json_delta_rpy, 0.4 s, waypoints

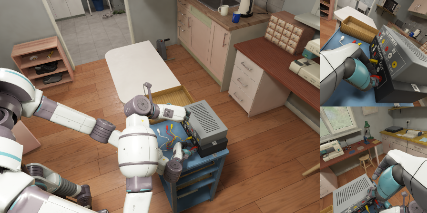R 726 -73 403, 48 47 -74, 70 -71 0, 12, tips 21 35 153, 23 81 155, 9 54 93. L 802 -71 58, 85 10 -51, 14 -99 4, 0, tips 22 -44 153, 24 -74 155, 9 -56 78. Base. Camera 455 -670 1113, 20 68 -71, 93 -35 -7

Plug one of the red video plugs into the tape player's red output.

{"right": {"position": {"x": 0.2, "y": 0.0, "z": -0.3}, "thumb": {"thumb_x": 0.1, "thumb_y": -0.2, "thumb_z": 0.0}, "index": {"index_x": -0.6, "index_y": 0.0, "index_z": -0.2}, "middle": {"middle_x": -0.7, "middle_y": 0.0, "middle_z": -0.7}}, "left": {"position": {"x": -1.0, "y": 0.5, "z": -1.6}, "rotation": {"roll": 0.1, "pitch": -1.0, "yaw": -0.5}, "grip": 0.05, "thumb": {"thumb_x": -0.1, "thumb_y": 4.7, "thumb_z": 0.0}, "index": {"index_x": -1.0, "index_y": -3.7, "index_z": 0.1}, "middle": {"middle_x": 0.0, "middle_y": 0.0, "middle_z": -0.1}}, "base": {"forward": -0.1, "left": 0.0, "turn_left": 0.0}}
